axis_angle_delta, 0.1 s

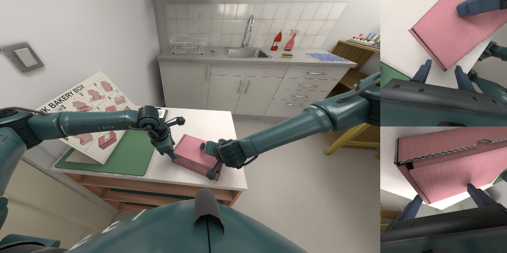R 446 -66 76, 59 10 -80, 14 96 22, 110. L 428 112 90, 17 -24 -96, -94 -31 -9, 58. Base. Head 6 43. Camera 111 8 534, 72 7 -69, 10 -100 0

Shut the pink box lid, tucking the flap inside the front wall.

right position: 0.0 0.0 0.0; rotation: -0.08 0.52 0.85 0.1
left position: -0.2 0.8 -1.1
base: 0.0 0.0 0.0
